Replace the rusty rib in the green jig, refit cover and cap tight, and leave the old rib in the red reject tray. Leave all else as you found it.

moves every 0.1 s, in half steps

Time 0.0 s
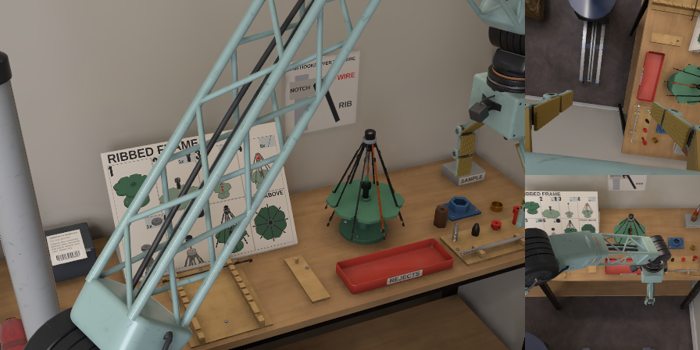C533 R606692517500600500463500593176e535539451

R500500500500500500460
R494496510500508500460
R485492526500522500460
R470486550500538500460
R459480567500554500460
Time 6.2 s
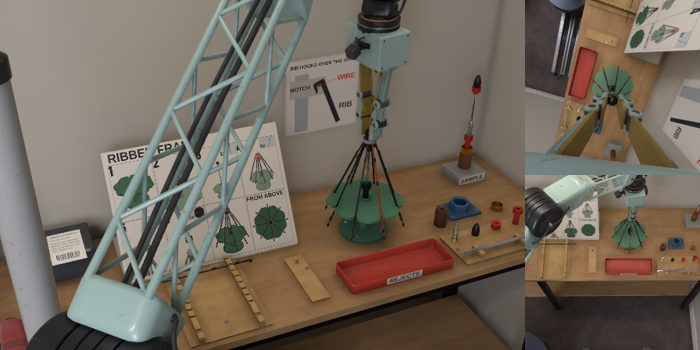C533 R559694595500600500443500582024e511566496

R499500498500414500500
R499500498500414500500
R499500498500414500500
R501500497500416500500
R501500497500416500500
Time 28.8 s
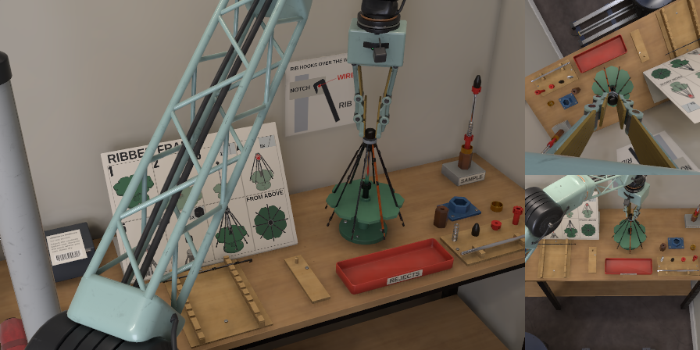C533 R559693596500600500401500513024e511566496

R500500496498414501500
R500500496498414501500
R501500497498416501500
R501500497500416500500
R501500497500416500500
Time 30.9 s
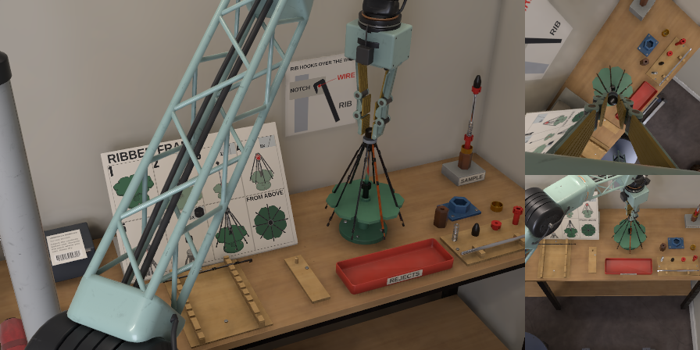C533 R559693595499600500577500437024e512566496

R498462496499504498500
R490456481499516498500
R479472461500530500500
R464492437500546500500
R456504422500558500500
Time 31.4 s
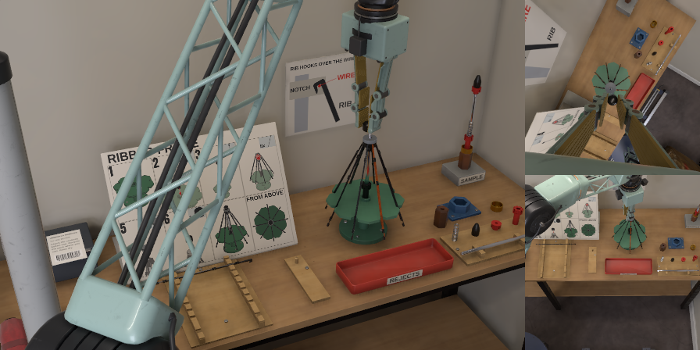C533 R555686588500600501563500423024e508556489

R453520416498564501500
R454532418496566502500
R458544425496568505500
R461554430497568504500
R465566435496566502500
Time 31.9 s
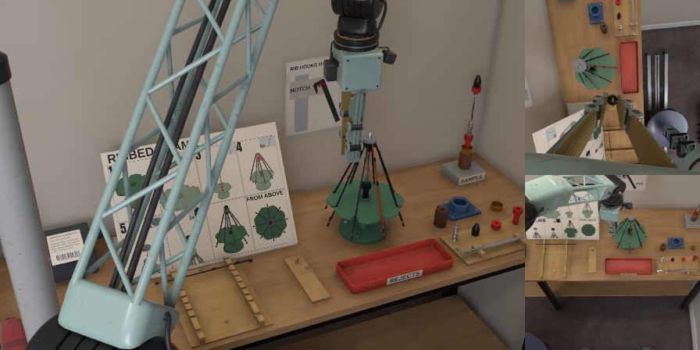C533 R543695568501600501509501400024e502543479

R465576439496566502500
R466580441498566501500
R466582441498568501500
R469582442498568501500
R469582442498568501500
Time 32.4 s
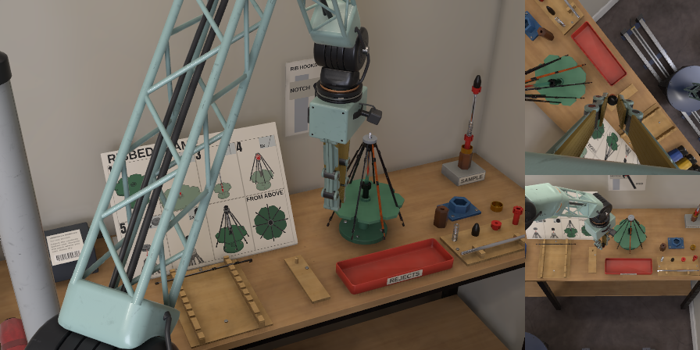C533 R535715553501600500450501413024e501543480

R467584443498568501500
R467582443500566500500
R469586446500562500500
R474590451500556500500
R480598463498540501500
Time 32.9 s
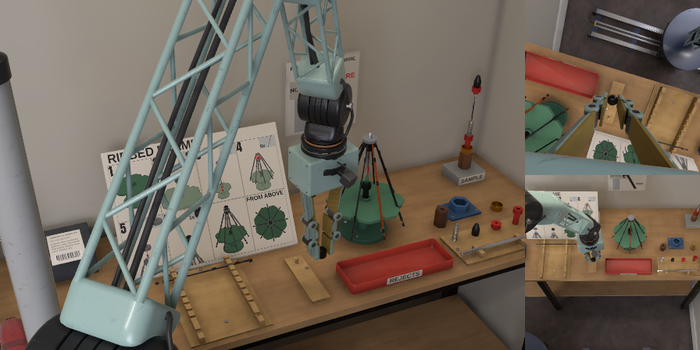C533 R527738539501600500411501454024e503550486

R488598477500526500500
R493580490501512502500
R496558497
R500534500
R501520502500500500522
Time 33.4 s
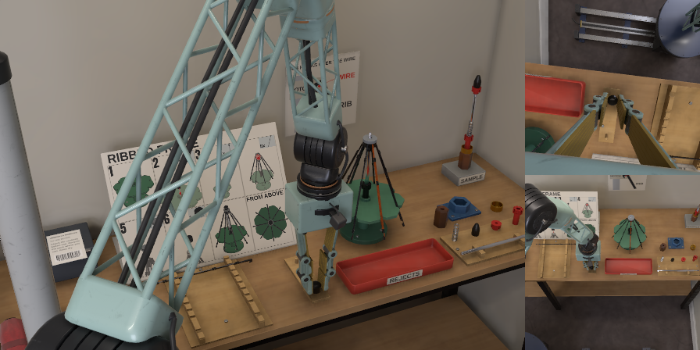C533 R525757536500600500406500465024e507563495

R500506500
R500502500
hold
hold
hold
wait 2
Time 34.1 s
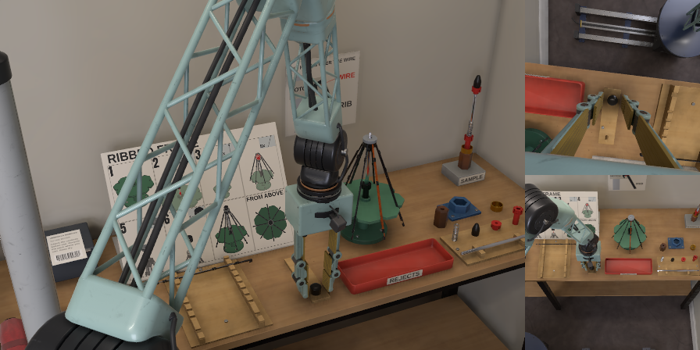C533 R525758536500600500406500465046e507563496

R500472500
R501440502
R506406511
R511396521
R523394538
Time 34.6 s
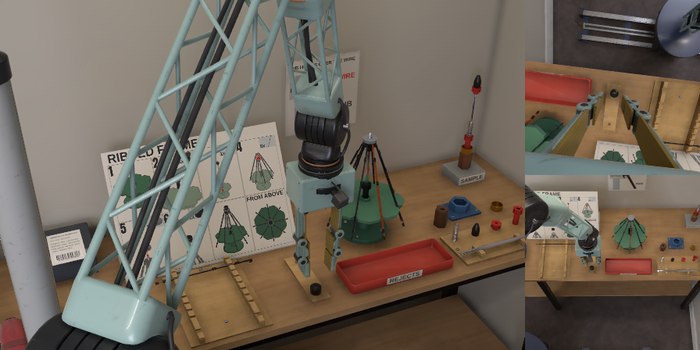C533 R526741538500600501406500465046e504552488

R529398550
R534404559
R535406561
R536406563
R537406564
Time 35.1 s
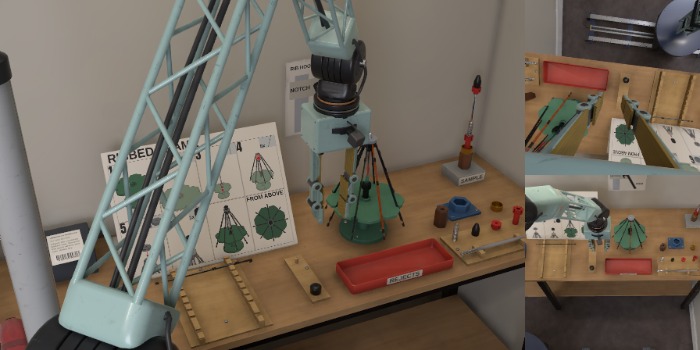C533 R534716552500600500406500465046e502543480

R536406563
R537406564
R539410568
R541418573
R546434582
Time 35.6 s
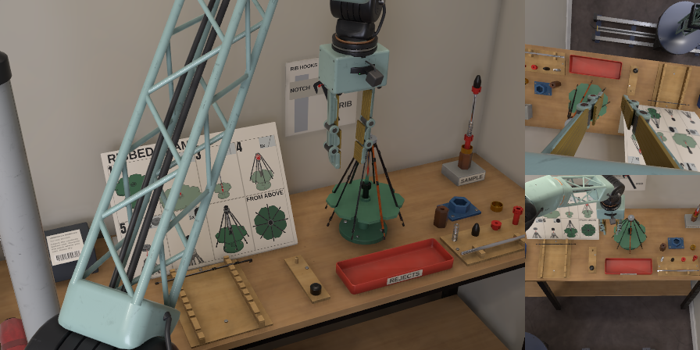C533 R544692569499600499406499465046e502543480

R551450591
R556472600
R557488599
R546508582
R533520557
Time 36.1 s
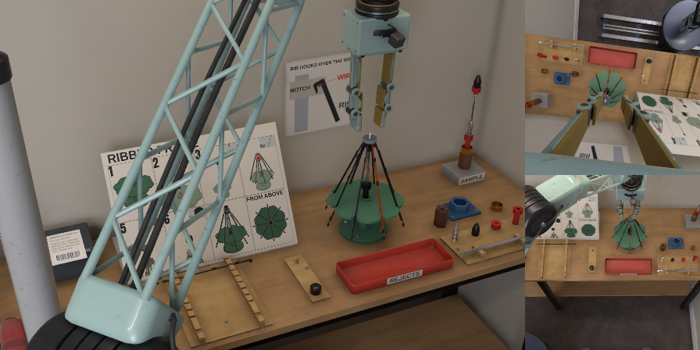C533 R557685591499600498406498465046e510561492

R516522530
R507520512
hold
hold
hold
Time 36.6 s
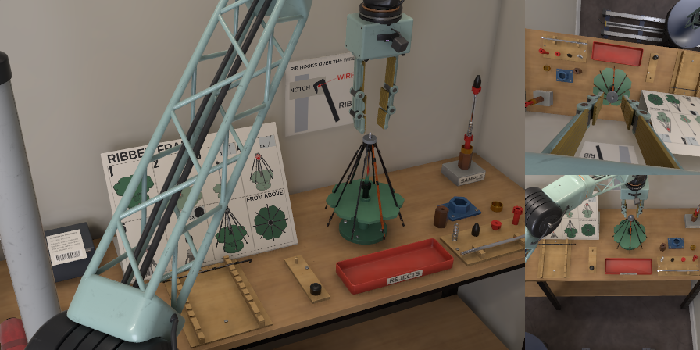C533 R559688595499600499406499465046e511565495

hold
R500502500
hold
hold
R500516500
R498532501
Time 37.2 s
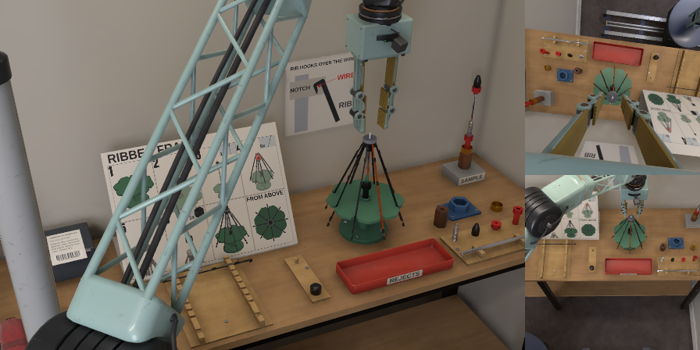C533 R559689595500600500406500465046e511565495

R499542503
R499534503
R500518500
R500508500
hold
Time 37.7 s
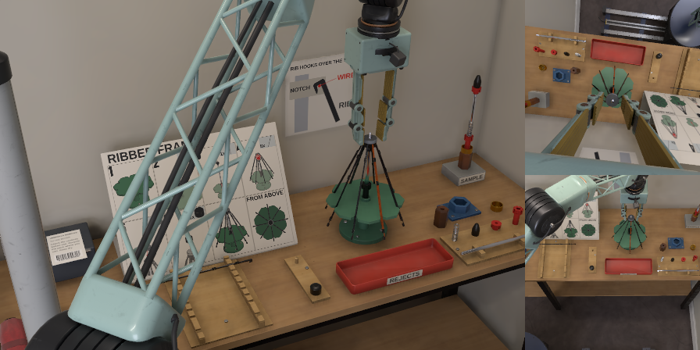C533 R559696595500600500406500465046e512568497

R500500500502500499460
R500500500500500500460
R499498498500500500460
hold
R500500500500500500464
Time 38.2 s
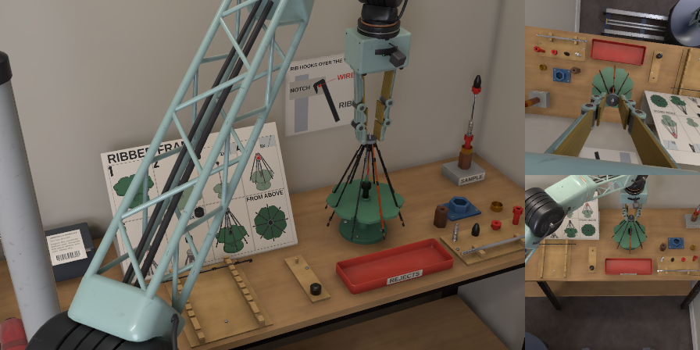C533 R559696595500600500406500465032e512567497

hold
hold
hold
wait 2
R500480500
R499458498
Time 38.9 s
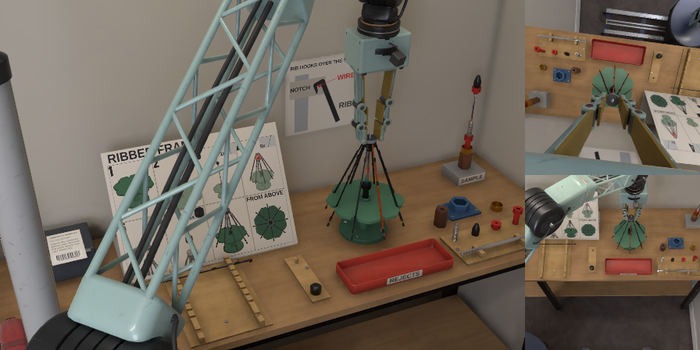C533 R559695596500600500406500465032e512567496

R494444494
R488450486
R469472460
R448494433
R435516417
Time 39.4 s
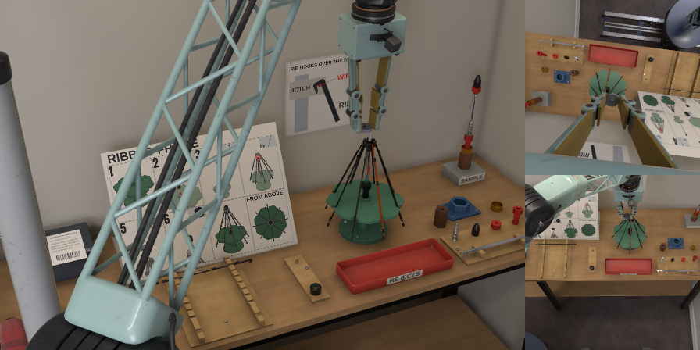C533 R553686588500600501406500465032e507555489

R433530413
R438552418
R444568425
R452584435
R456592444
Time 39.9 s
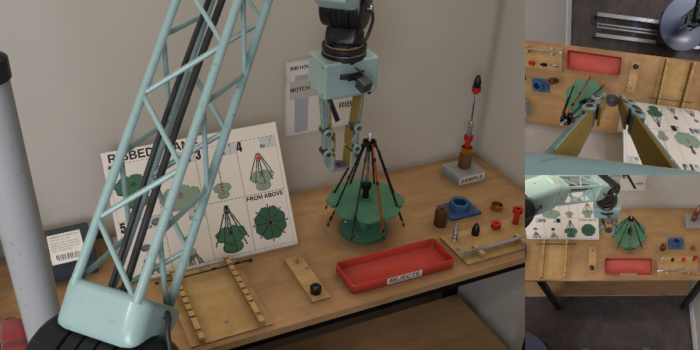C533 R538701568501600501406501465032e500544481

R460596447
R461598448
R460598447
R460598447
R462598450
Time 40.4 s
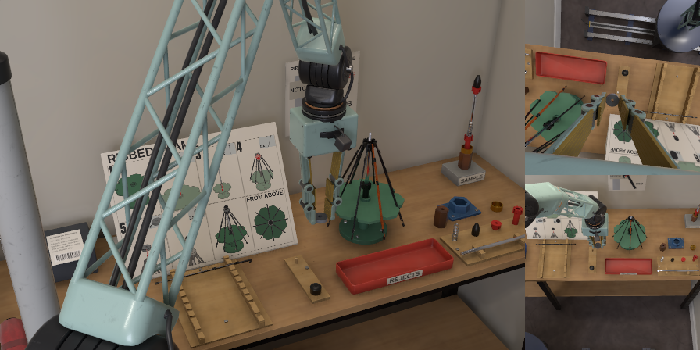C533 R527726554500600500406500465032e499549487

R465600455
R473604467
R483608477
R492592489
R497566495
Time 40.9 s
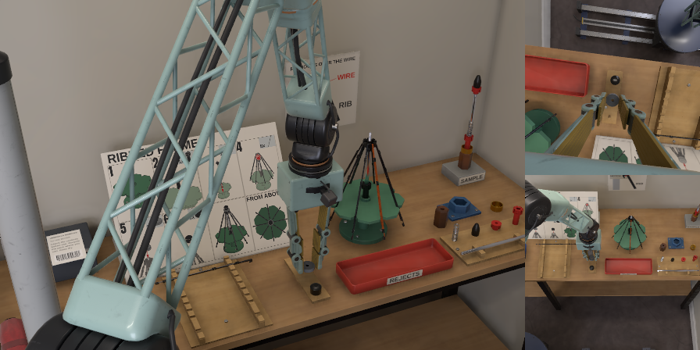C533 R521750547500600499406500465032e502563497

R500538500
R500522500502500499512
R500508500
hold
hold
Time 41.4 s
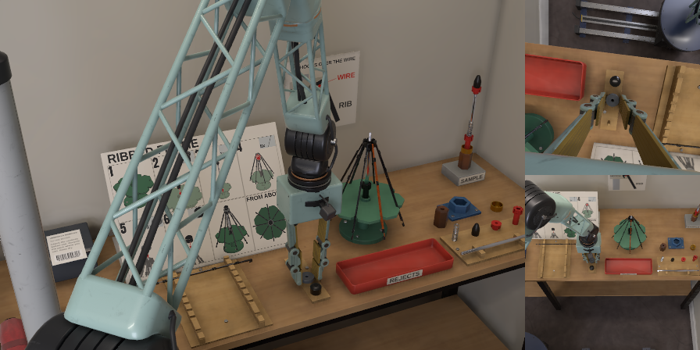C533 R521758547500600500406500465042e503567500

R500500500
hold
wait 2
R500472500
R503442501500500500470
R514412506505500502500
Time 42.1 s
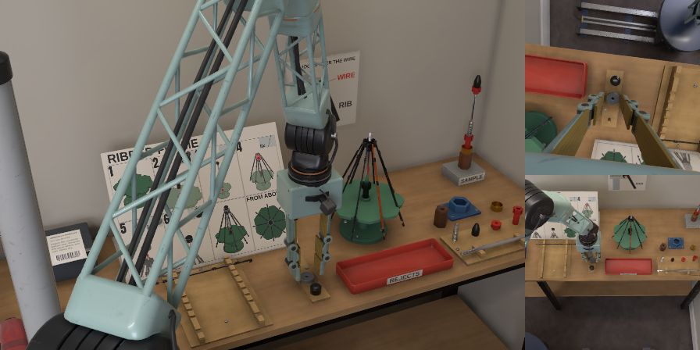C533 R521755547500600500406500465044e502562497

R530408514510502506500
R555416523514504513500
R578428531518504517500
R593442539523504522500
R593442539527504522500
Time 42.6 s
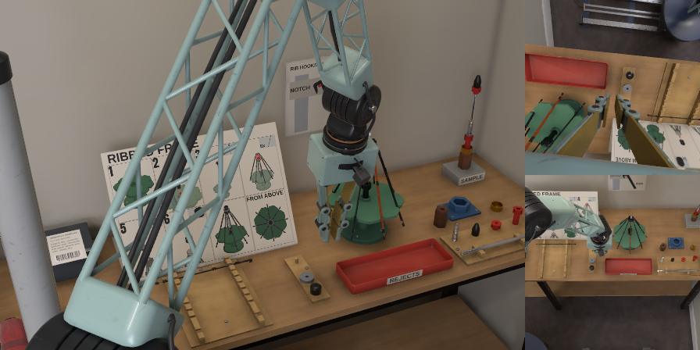C533 R536732553491599514405496468014e512551483

R594442540534502521500
R594442540536502517500
R597442541541502512500
R592446544541502510500
R579456560544500506500
